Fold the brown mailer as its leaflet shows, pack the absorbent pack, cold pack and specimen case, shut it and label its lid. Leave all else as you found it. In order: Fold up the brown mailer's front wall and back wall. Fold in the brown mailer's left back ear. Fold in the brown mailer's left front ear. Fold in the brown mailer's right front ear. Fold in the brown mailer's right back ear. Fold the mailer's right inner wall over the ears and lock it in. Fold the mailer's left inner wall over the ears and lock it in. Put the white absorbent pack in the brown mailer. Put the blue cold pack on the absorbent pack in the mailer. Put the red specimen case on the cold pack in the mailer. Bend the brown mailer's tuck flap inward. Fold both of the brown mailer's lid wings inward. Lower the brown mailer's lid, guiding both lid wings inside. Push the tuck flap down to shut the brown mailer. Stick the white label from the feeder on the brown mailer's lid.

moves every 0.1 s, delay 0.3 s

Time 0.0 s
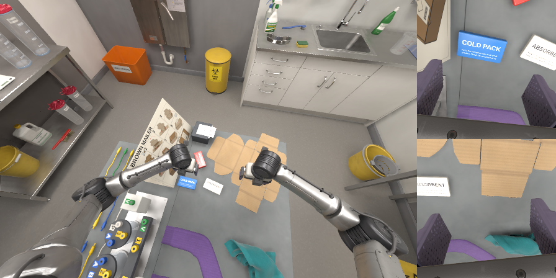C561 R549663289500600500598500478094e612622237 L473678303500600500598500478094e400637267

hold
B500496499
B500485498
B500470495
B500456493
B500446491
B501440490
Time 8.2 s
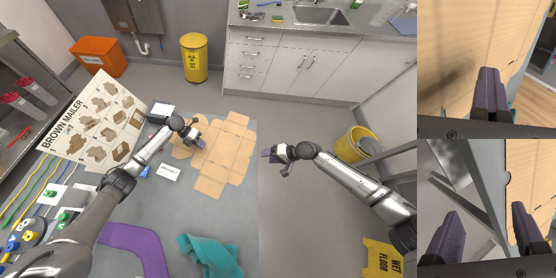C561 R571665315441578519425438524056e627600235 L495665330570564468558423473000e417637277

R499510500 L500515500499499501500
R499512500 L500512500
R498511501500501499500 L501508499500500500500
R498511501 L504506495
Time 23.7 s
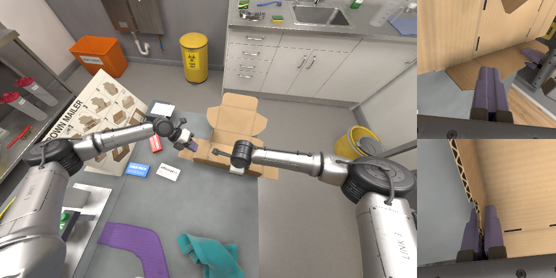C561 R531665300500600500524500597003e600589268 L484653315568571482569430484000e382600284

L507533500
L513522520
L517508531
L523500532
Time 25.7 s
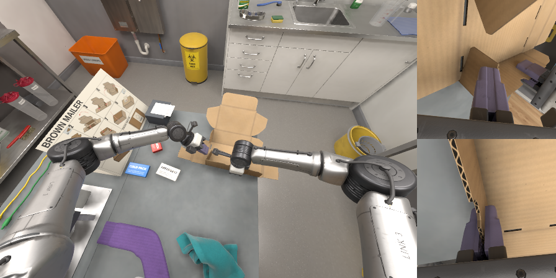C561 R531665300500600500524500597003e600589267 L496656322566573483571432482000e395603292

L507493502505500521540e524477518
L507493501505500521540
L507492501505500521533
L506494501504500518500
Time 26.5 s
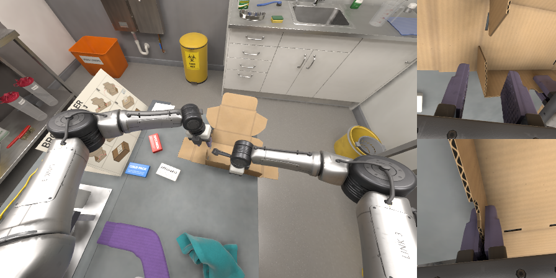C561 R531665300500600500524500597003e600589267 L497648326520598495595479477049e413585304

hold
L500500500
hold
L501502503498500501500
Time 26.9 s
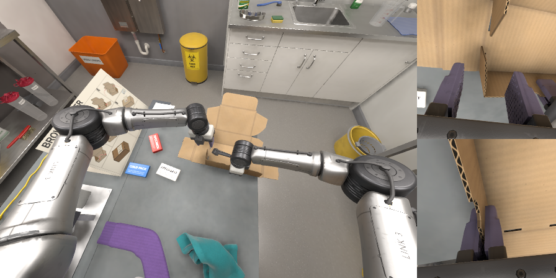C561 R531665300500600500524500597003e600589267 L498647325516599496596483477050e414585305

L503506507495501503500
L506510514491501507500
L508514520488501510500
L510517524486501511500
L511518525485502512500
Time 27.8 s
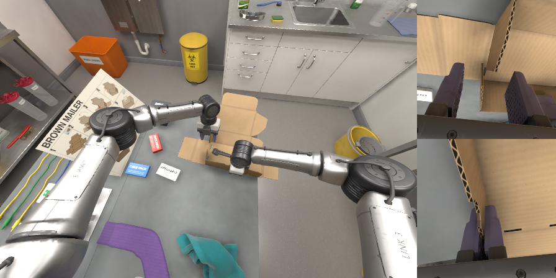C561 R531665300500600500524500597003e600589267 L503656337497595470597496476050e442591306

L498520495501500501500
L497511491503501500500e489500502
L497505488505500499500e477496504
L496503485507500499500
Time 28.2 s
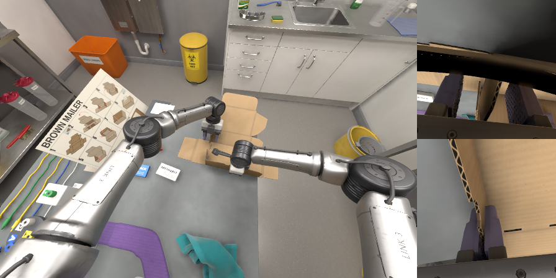C561 R531665300500600500524500597003e600589267 L504667339491592463597500476050e452598303

L495505483509500498500
L495507482510500498500
L495509483510500498500
L496511485510500497500
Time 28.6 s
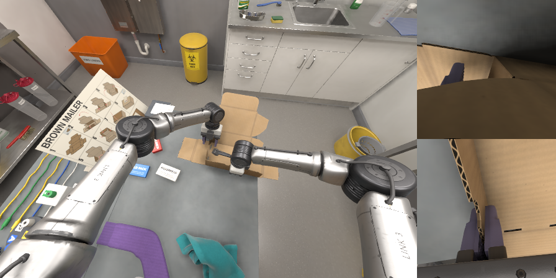C561 R531665300500600500524500597003e600589267 L503668335492595471597501476050e441595305

L497511487509500497500
L497510489508500498500
L499508492505500499500
L501506494
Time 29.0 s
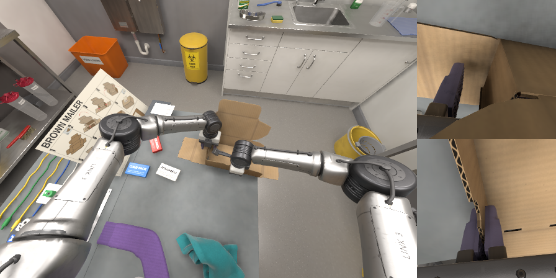C561 R531665300500600500524500597003e600589267 L502670329497599487597500476050e432595305

L502504496
L501504497499500501460
L501504497499500501460
L501504497499500500460
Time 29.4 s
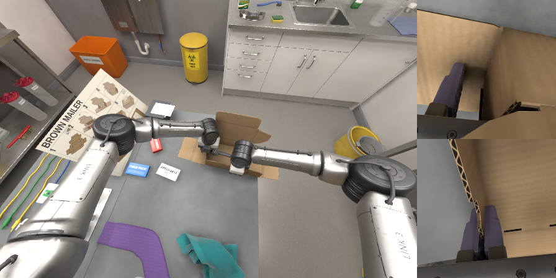C561 R531665300500600500524500597003e600589267 L501672327499600494597500476050e430595305

hold
L501504497499501501460
L501504497499501501465
hold
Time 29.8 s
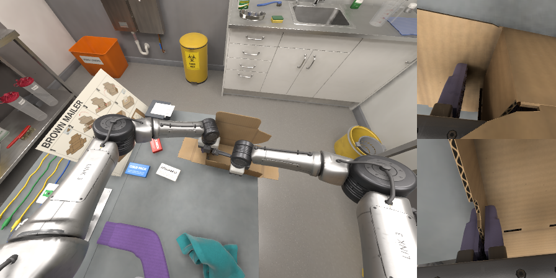C561 R531665300500600500524500597003e600589267 L501672326499600494597500477035e430595305

hold
hold
hold
hold
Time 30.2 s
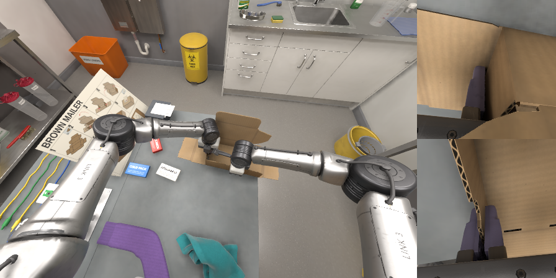C561 R531665300500600500524500597003e600589267 L502672326499600494597500476004e430595305

hold
R500500499500500500517
R501498499
R502491499
R503481498500501500495 L498504498
R505471497499504502500
R507467494499508505500
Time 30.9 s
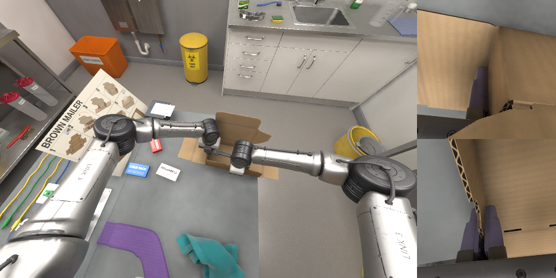C561 R531664300500600500524500597007e600588267 L502672326499600494597500476003e431595305

R511474490499517509500
R514487485498524513500
R516494484498527516500
R516496485497528516500e535507464
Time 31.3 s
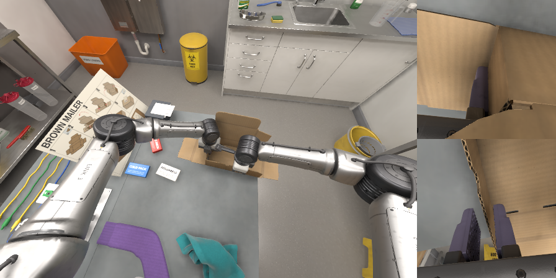C561 R534652299495600500533502595020e608583263 L502672326499600494597500475003e430595305

R516497486496528516500e531506464
R516499487495527516500e528508463
R516503487493527516500e525509463
R516505489491527516500e521508465
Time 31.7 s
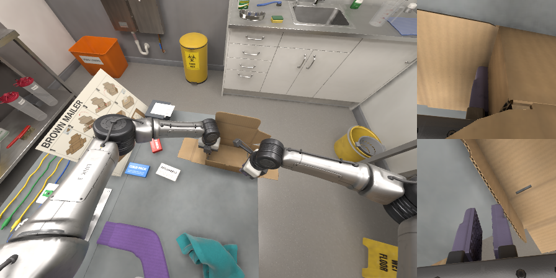C561 R540649292474596503565516574006e622586248 L502672326499600494597500475003e430595305

R515507490489526516500
R515510491488525516500
R515511492488524516500
R515512492488524516500
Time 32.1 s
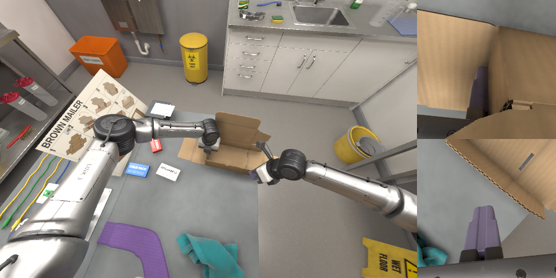C561 R547650288454588507582540541000e632590233 L502672326499600494597500475003e430595305

R514513493488523515500
R512517494489520513500
R508525499493514509500
R504531507496507505500
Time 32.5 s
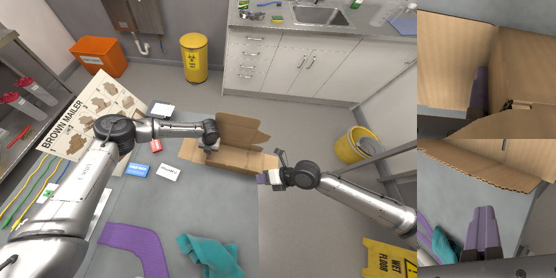C561 R554655284437577512578563502000e636594221 L502672326499600494597500475003e430595305

R501522521498503502500e490513515
R500509533e488508523
R495501539e486506528
R488500538e483507530
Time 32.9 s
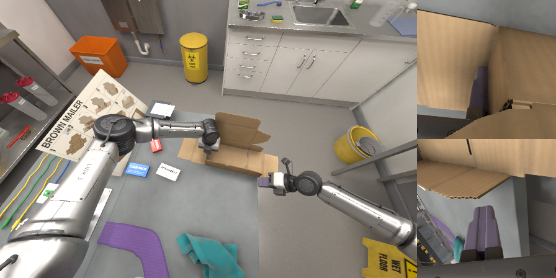C561 R557666286431571517568571483000e634600221 L502672326499600494597500476003e430595305

R479500535e480507532
R474499530e480506529
R470500515e484504522
R470500500e490501514
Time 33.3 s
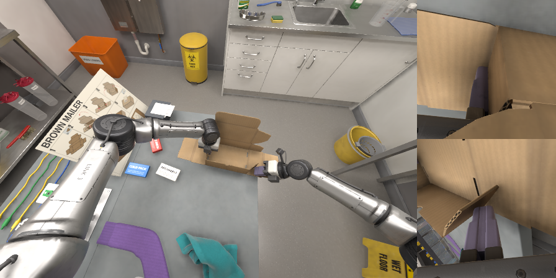C561 R554666301431571517568571482000e627603233 L502672326499600494597500476003e430595305

R476500491
R486500489
R500495495
R512490501
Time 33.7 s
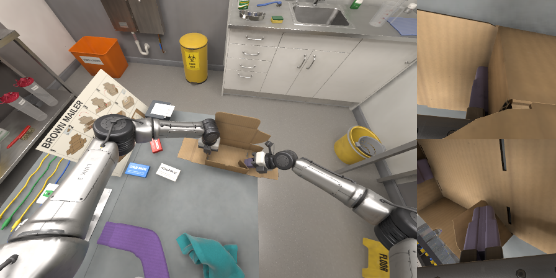C561 R542666306431571517569571483000e622604240 L502672326499600494597500475003e430595305

R526482507
R535478509
R543478507
R547483505
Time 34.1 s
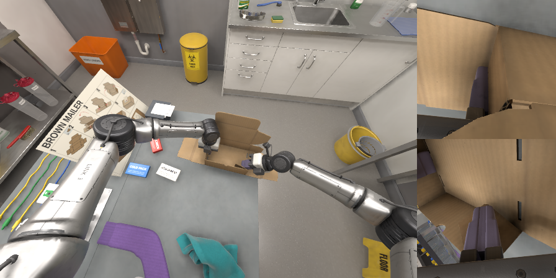C561 R543663306431571517569571482000e625601238 L502672326499600494597500475003e430595305

R550495507e511493485
R549508512e504500493
R542515523e493508508
R531516535e482512522
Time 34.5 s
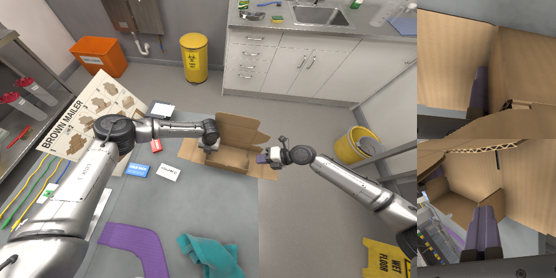C561 R562655309431571517569571482000e630597231 L502672326499600494597500476003e430595305

R519516546e472513535
R508516548e465513541
R489514538e466511537
R472510523501500499500e475508523
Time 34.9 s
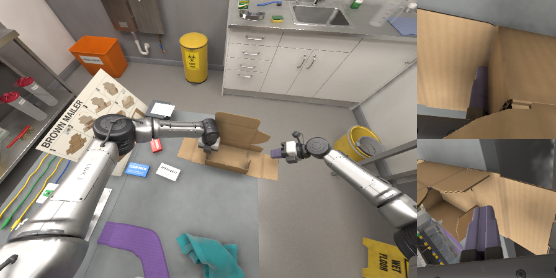C561 R578661320431570517568571482000e624602239 L502672326499600494597500476003e430595305

R468507501505500499500e496506501
R473504482509500500500e514504481
R479502472513500501500e522504470
R479501472516500501500
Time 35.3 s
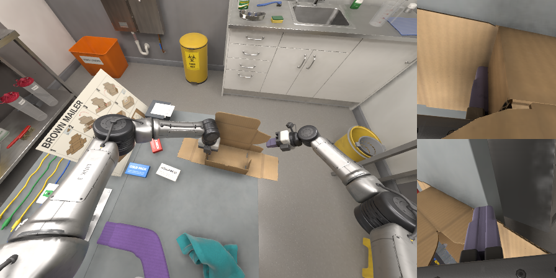C561 R572666334431570517568571484000e614605248 L502672326499600494597500476003e430595305

R476500476518499501500
R473500480518498501500
R470501485517498502500
R468501491515498503500
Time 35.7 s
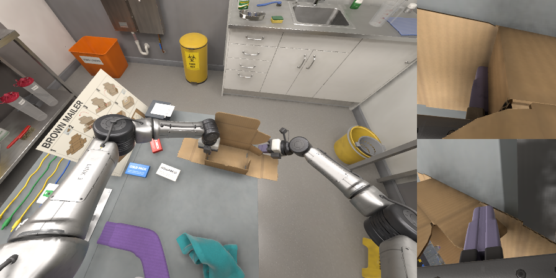C561 R563666324431565531568573498000e622608237 L502672326499600495597500476003e430595305

R470501504509498503500
R475500514504498503500
R485499513
R495500505
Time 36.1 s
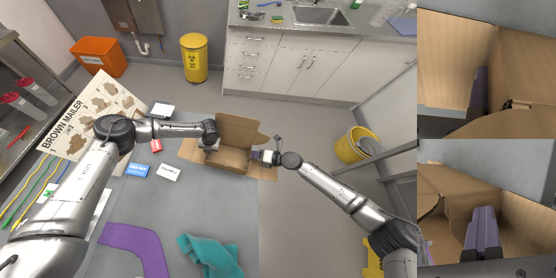C561 R550667319428554543566573517000e621614233 L501672326499600495597500475003e430595305

L500504498
hold
hold
R498500506e497499506
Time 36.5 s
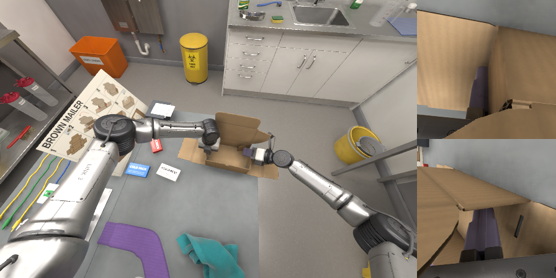C561 R545666323426552543564574519000e618616236 L502672326499600494597500476003e430595305

R497500510e494499509
R500496505e499498504
R507492494e508494495
R513487486e516489487
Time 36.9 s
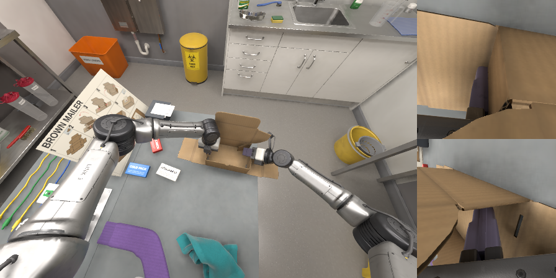C561 R545666325426552543564574519000e617615238 L502672326499600494597500476003e430595305

R519483481e520487482
R523481479e522485479
R525480480e522484478
R522483485e517487481
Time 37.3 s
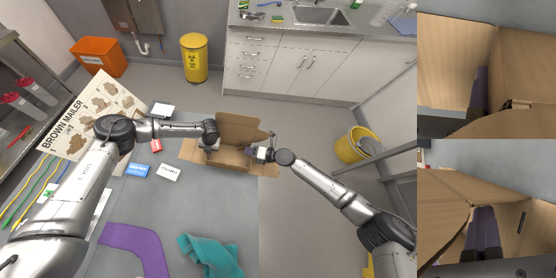C561 R548662322427552543564574519000e622611233 L502672326499600494597500476003e430595305

R516487490e511492486
R509493494e505496492
Re502498497
hold
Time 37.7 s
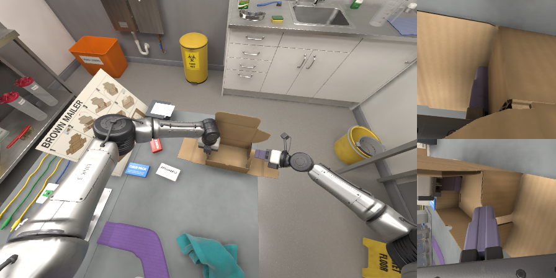C561 R557654315427552544564574519000e630606226 L502672326499600494597500476003e430595305

hold
R510495496496500500540 L500502498498500499500
R522489492492500500540 L500501498497500497500
R536482488488501499540 L500498498497500494500
